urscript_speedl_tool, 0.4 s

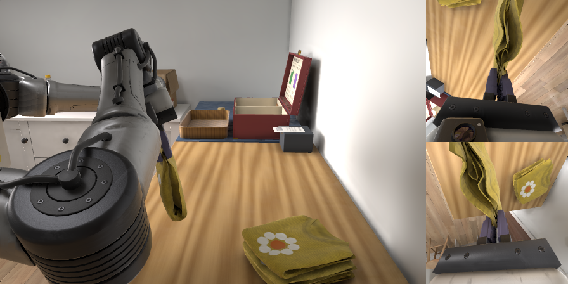R -92 194 554, 32 95 -1, 93 -32 18, 7. L -124 195 678, 32 95 -1, -93 31 -18, 6. Base. Camera 427, 0 31 95, 100 1 0

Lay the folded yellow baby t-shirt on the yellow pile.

speedl(in_tool([0.000, 0.000, 0.000, 0.00, 0.00, 0.00]), a=5) # right
rq_move(240) # right
speedl(in_tool([-0.001, 0.001, -0.001, 0.00, 0.00, -0.02]), a=5) # left
rq_move(240) # left
set_base([-0.014, -0.093, 0.032])
